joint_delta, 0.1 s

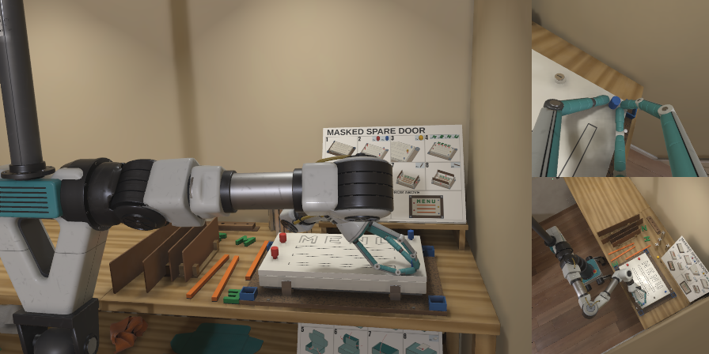R joints 48 96 -71 127 35 -100 -141, 369 -693 92, 0 -79 -61, -100 -1 0, 15, tips 0 -28 198, 6 3 200, -6 2 200. Torso joints 316. Base. Camera -780 -635 609, 94 23 -25, 22 -97 -6

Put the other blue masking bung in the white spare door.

R520505524513539481499502t500499500i499500500m495499500 B500500500
